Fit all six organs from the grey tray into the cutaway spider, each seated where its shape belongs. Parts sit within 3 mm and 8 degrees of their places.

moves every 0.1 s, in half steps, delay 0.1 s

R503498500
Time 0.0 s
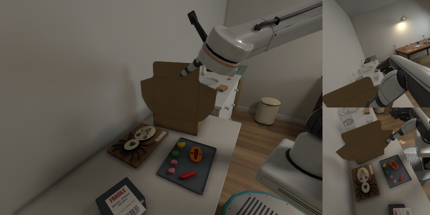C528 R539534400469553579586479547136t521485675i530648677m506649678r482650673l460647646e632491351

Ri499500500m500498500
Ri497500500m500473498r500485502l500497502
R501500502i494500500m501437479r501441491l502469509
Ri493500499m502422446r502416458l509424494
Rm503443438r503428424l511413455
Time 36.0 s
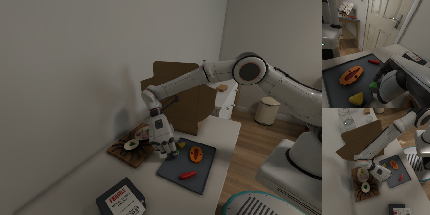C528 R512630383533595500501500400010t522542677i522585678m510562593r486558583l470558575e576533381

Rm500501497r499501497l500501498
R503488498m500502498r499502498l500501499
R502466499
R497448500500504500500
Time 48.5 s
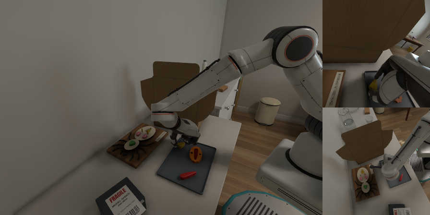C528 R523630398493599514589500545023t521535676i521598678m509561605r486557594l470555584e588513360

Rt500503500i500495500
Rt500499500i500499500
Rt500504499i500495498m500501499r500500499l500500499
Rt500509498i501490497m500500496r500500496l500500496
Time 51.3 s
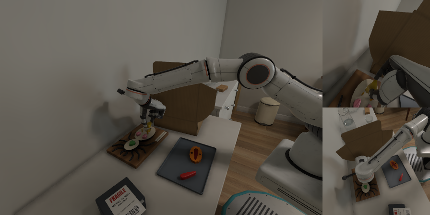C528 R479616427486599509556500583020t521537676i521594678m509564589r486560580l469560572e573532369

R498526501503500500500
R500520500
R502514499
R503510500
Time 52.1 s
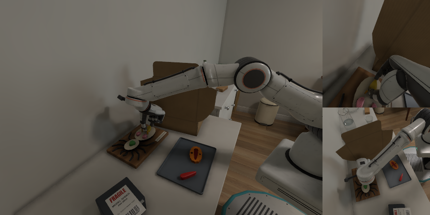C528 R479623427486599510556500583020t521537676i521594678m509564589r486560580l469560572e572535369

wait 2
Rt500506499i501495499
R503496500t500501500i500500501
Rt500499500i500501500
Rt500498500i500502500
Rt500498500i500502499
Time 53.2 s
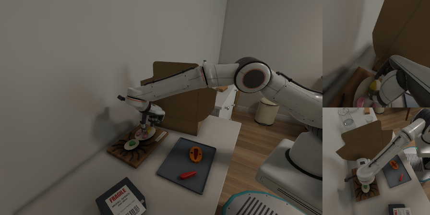C528 R479623427486599510556500583025t521534677i521597678m509564589r486560580l469560572e572535369

Rt501500500i500502500r500498509l501497508
R503488500m500500509r500500507l501498505
R503474500m499501505r500499504l500499503
R507464495m499500503r500500503l500500502
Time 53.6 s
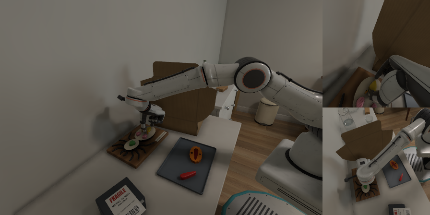C528 R479622427486599510556499583026t521534677i521599678m509563598r486559588l469556579e572534369

R514466485m500500503
R520472476m500500503r500500503l501500502
R525478470m500500503r500500503l501500502
R522486475m500500503l501500502
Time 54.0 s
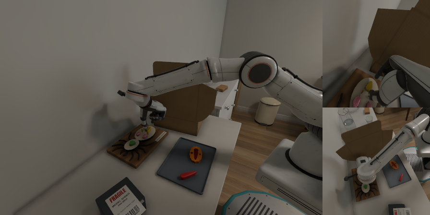C528 R481616424486599510555500583026t521534677i521600678m509563602r486558590l469556581e575530368

R514492488499502498500r500499502l500500503
Rm500500502r500499502
Rm500499502l501499502
hold
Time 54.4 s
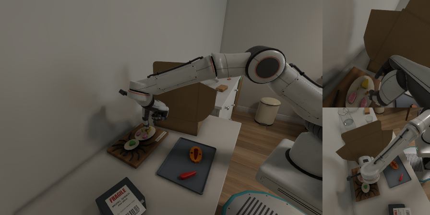C528 R483614421486599510556500583026t521534677i521600678m509562604r486557593l469556584e577526366

R509492491498504501500t500494500i500506500l501500500
R521482478497512502500t500488500i500511500
R536472465498522504500t500487500i500513500
R549468455497530502500t500491500
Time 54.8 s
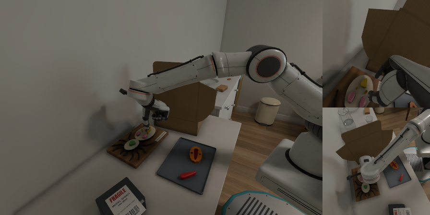C528 R485613419486599509559501580033t521529677i521605678m509561606r486557594l470556585e578525366

R560472453494536502500
R560478457493536500500
R562482459493536500500
R562486459492538499500
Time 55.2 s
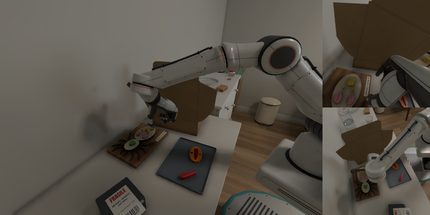C528 R496607409486598510577505563046t521520677i521613678m509561606r486557594l470556584e583518363

R560488460492538499500
R557492462492538499500
R558492464492538499500
R558496464490538497500
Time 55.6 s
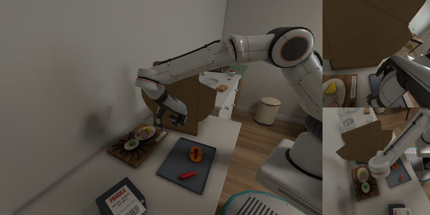C528 R509605401487599509592509539046t521520677i521613678m509561606r486557594l470556584e588513363

R556498465490538497500
R553504467490536497500
R552510466492538496500
R550518467491538494500
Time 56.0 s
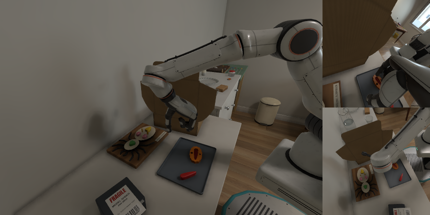C528 R520605393489599506599510512046t521520677i521613678m509561606r486557594l470556584e593509363

R549532468490536493500
R544546472491534491500
R539552475491530491500
R531550481491522491500
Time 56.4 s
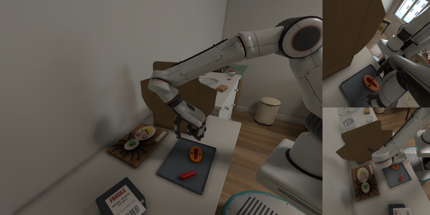C528 R530612386495600504599505484046t521520677i521613678m509561606r486557594l470556584e594508364

R519534489494512495500
R511516495
hold
R503498500
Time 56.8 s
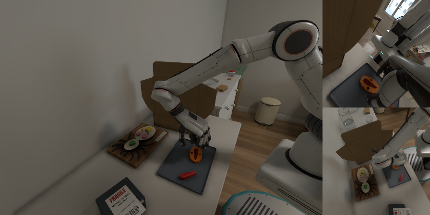C528 R535620383500600500596500473046t521520677i521613678m509561606r486557594l470556584e592510366

hold
hold
R512516499499502498500
R519532499
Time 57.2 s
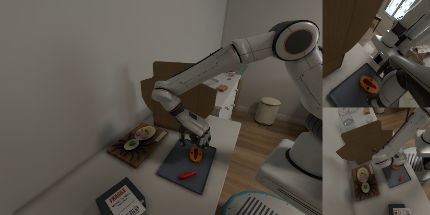C528 R535620383500600500596500473046t521520677i521613678m509561606r486557594l470556584e592510366

R519538499
R512530499
R507528500
R503526500500500500500
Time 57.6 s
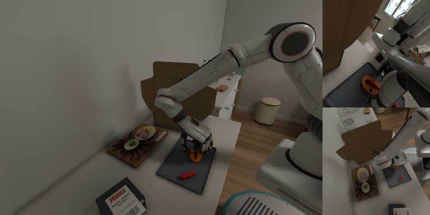C528 R538628382501600500596499473046t521520677i521613678m509561606r486557594l470556584e591511367

R503516500
hold
hold
hold
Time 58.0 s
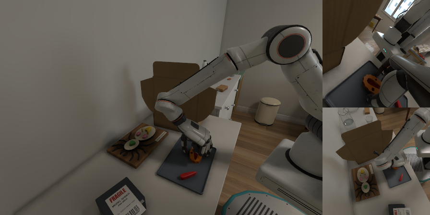C528 R538631382501600500596499472046t521520677i521613678m509561606r486557594l470556584e589513367

hold
Rt500508500i500495500
hold
Ri500495500
Rt500505500i500495500
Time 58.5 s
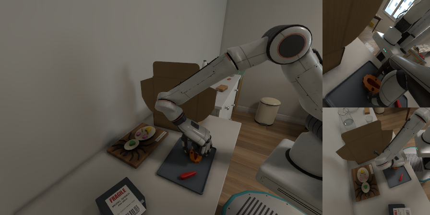C528 R538631382501600500596499472037t521527677i521609678m509561606r486557594l470556584e590513367

Rt500504500i500495500
Rt500504500i500495500
Rt500499500i500495500
Rt500504499i500496499m500500499r500500499
Rt501509499i501492499m500500496r500500496l500500497
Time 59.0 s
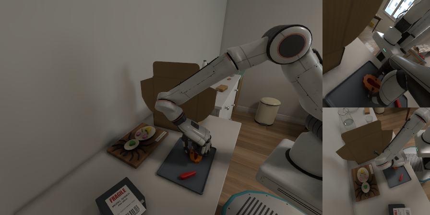C528 R538631382501600500596499472033t521529677i521604678m509561606r486557594l470556584e590513367

Rt501514497i501490498m500499495l501500496
Rt501513498m500500495r500500496
Rt501513498i501488498m500500495r500500496l501501496
Rm500500495r500500496
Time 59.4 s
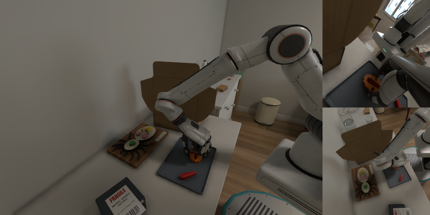C528 R538631382501600500596499472030t521532676i521604678m509561600r486557589l470556581e590513367

Rm500500496r500500496l501501497
Rm500500496r499501496l500501497
R503486500m500500496r499501496l500501497
R503466500m500500496r499501496l500501497
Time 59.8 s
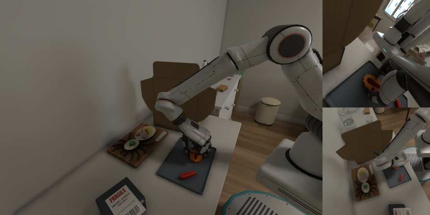C528 R538630382501600500596499472030t521532677i521604678m509561594r486557584l470558576e590512367

R500450503501494502500m500501496r500501497l500501497
R496442505502488503500
R491444509502480503500m500502498r500502498l500501498
R486450512502470506500
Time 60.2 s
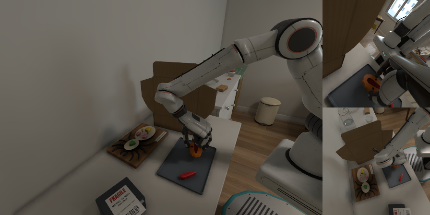C528 R537620383499600500598501479030t521532677i521604678m509562590r486558581l469559573e594509366

R482456515502464506500
R482460515503464505500m500501499r499502499
R482466515504464502500
R480468517504464502500
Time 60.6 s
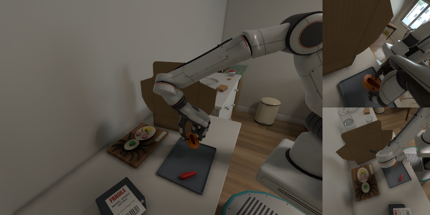C528 R533611387495600500600505505031t521532677i521604678m509564589r486560580l469559572e597506363

R478472518504462502500
R478476518504462502500
R478480518503462500500
R478482518503464500500
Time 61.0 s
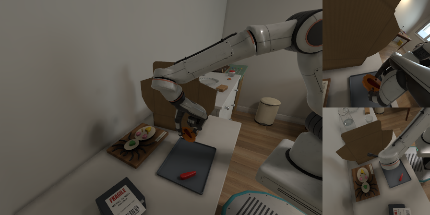C528 R528606391493600500594506534031t521532677i521604678m509564589r485561579l469559572e599505361

R476484517503464500500
R474486518503462500500
R474490518502464499500
R474490518502464499500
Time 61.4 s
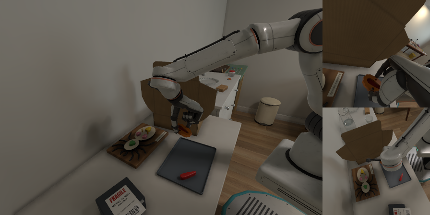C528 R521603395495600499579505562031t521532677i521604678m509564589r485561579l469559572e599504360

R474492518503464500500
R471494518503462500500
R473496517502462499500
R470496516502462499500
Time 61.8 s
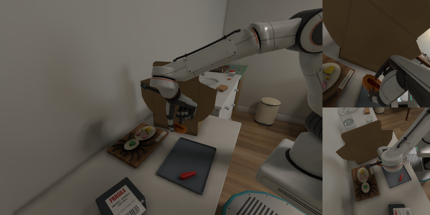C528 R514602399497600498558503581031t521532677i521604678m509564589r485561579l469559572e599504359

R470496516500464500500
R468498518500462500500
R469498519500462500500
R468498518500462500500
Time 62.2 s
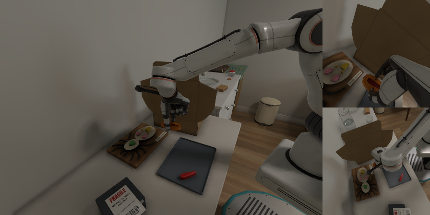C528 R508602403499600497536503593031t521532677i521604678m509564589r485561579l469559572e599504360

R468498518500464503500
R467500519500464503500
R468500518498464501500t500512498i502487498
R468500518498464501500
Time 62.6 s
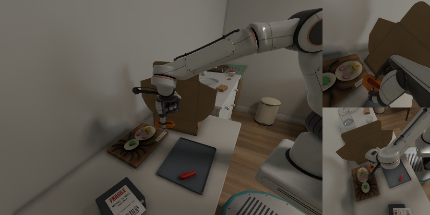C528 R500602407501600496509504600031t521532677i521604678m509564589r485561579l469559572e600504361

R468500518498462501500
R470500516498464504500
R470502516498464504500
R470502516498462504500
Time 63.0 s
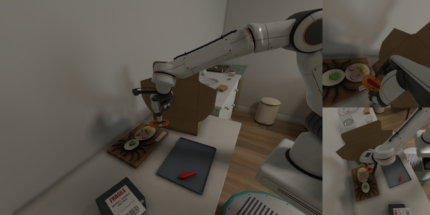C528 R493603410503600495480506598031t521531677i522604678m509564589r485561579l469559572e599505363

R470504516500462503500
R470506514500464503500
R470508514498464504500
R472510515499464506500
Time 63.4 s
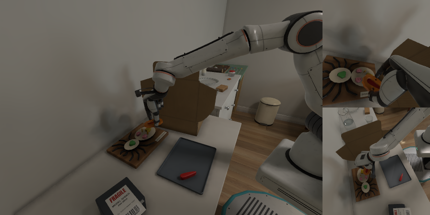C528 R486605413505600495453507588031t521531677i522603678m509564589r485561579l469559572e599505366

R472510515500464507500
R472512515500464507500
R472514515500464507500
R472518515503464508500
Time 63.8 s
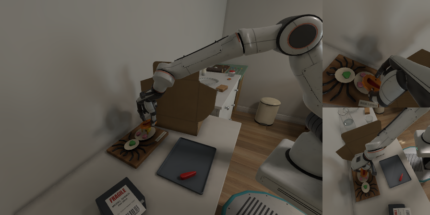C528 R479608417504600497430505571031t521531677i522603678m509564589r485561579l469559572e597507369

R476522512503470508500
R484528509503480508500
R492526506502488506500
hold
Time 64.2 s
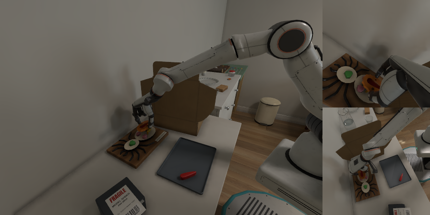C528 R474613419501600500417501556031t521531677i522603678m509564589r485561579l469559572e594510372

hold
hold
R504506499500502503500
R505514497501502504500
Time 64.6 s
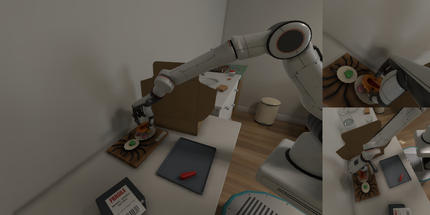C528 R474614419500600500417500555031t521531677i522603678m509564589r485561579l469559572e594510373

R505514497
R502510499
R503510500
R503512500
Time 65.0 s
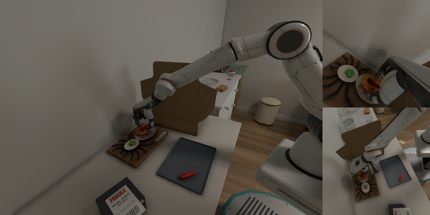C528 R474618419499600501417498556031t521531677i522603678m509564589r485561579l469559572e594511373

R502510499t502513498i501488498
R502508499
hold
R503498500
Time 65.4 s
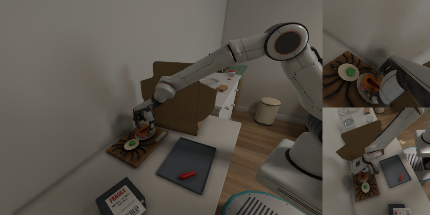C528 R474620419498600501417498556031t521531677i522603678m509564589r485561579l469559572e593511373

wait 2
Rt501506499i501494499
Rt499500500i500499500
Rt500499500i500501500
Rt500498500i500502500
Rt500498500i500502500
Rt500497500i500503500
Rt500491500i500508500m500498506r500500504l501498504
Rt500492500i500506500m500497510r500498505l500498504
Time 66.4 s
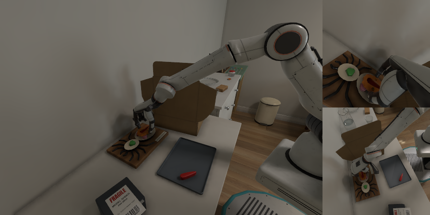C528 R474621419498600501417498556037t521528677i522607678m509564589r485561579l469559572e593511373

Rm500498512r500497510l501497508
Rm500500509l500499505
Rm500501507r500500505l501500505
R502496499r500500503l501500502
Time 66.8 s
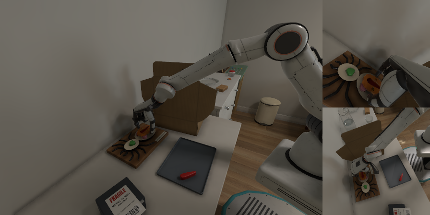C528 R474620419498600501417498556045t521521677i522612678m509561601r486558589l469556580e593511373

R502484499r500500503l501500502
R503464498l500500502
R510450490499504498500r500499502l500500502
R518448477499506498500
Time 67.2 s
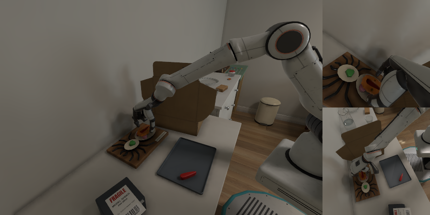C528 R474617419498600501417498556046t521520677i522612678m509562605r486558592l469556582e594510373

R529452458499510498500l501499501
R544458437498516497500l501499501
R553464423497522495500
R559472417497524495500
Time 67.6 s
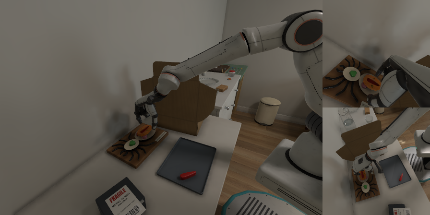C528 R481606408499600499423500564046t521520677i522612678m509562605r486557594l470555584e604502365

R563480412498526494500
R564486413498526494500
R565490412499526496500
R565494412500526497500
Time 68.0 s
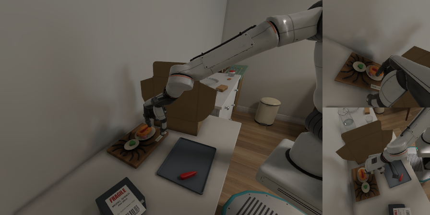C528 R492602392500600498435502576046t521520677i522612678m509562605r486557594l470555584e612497359

R565502412499526498500
R568510413499526498500
R566520417500524497500
R565534419500524497500
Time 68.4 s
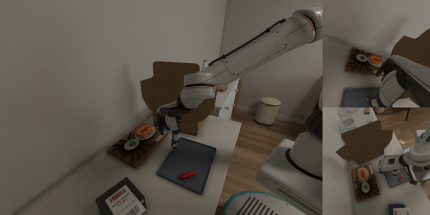C528 R506602373499600498452501588046t521520677i522612678m509562605r486557594l470555584e621494353

R560546426499522498500
R556556434499520496500
R546556448499516496500
R534550461499510496500
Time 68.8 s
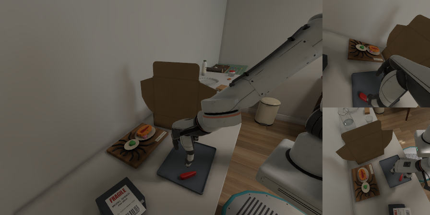C528 R518611357498600500467500595046t521520677i522612678m509562605r486557594l470555584e622494348

R523532477499506496500
R510514490
hold
R501500502
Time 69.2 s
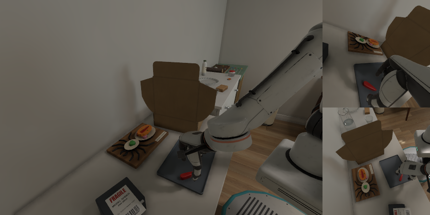C528 R523618351500600500473500596046t521520677i522612678m509562605r486557594l470555584e619495345

R503500500
R501504502t500506500i500495500
R500510503t500512500i500489500
R501514504t500512500i500488500
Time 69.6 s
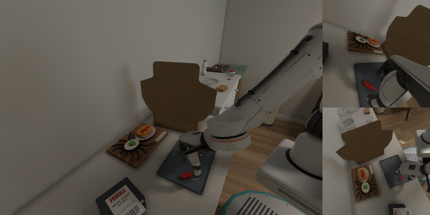C528 R523619351500600500473500596045t521521677i522612678m509562605r486557594l470555584e618495345

R501516504t500506500i500493500
R501516504500498500500t500503499i500497499l500500499
R499516506t500501500i499498500l501500500
R499516506t500499500i499500500
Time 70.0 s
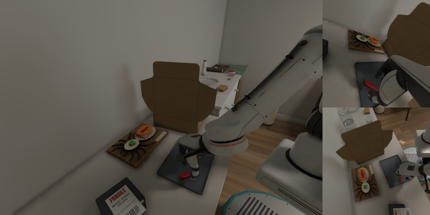C528 R523623352501600500472500596028t521532677i522601678m509562605r486557594l470555584e616496345

R501520504t500504500i500496500m500500499r500500499l500500499
R502524503t500502500i500498500m499500501r500500501l500500501
R501528502t500503500i500498500m499500500r500501500l500500501
R501522502t501507499i501494499m500500498r500501498l500501499
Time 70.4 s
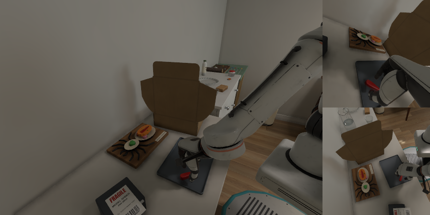C528 R523627353501600500472500596024t521534677i521598678m509562604r486557593l470555584e614497344

R501510502t500501500i500499500m500500501r500501500l501500500
Rt500505499i500494499m500500499r500500498l500500498
Rt499497501i499502501m500500502r500499501l500500501
Rl500500501
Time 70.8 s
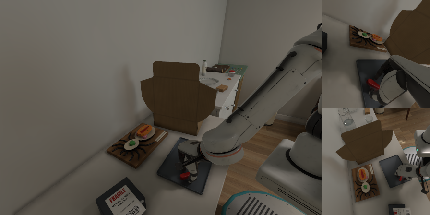C528 R523631353501600500472500596019t522538676i522595677m509562604r486557592l470555583e612498344

hold
Rt500503500i500497500r500500501
Rt500507500i500494500
R500496500i500494500
Rt500505500i500494500
Rt500505500i500494500
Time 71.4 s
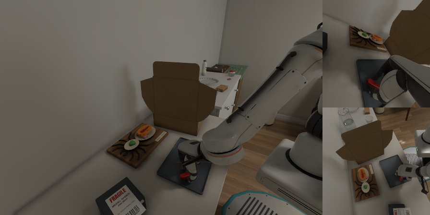C528 R523630353501600500472500596015t521541677i522593678m509562605r486557594l470555585e612498344

Rt500505500i500493500
Rt500505500i501493500
Rt500505500i501493500
Rt500505500i501493500
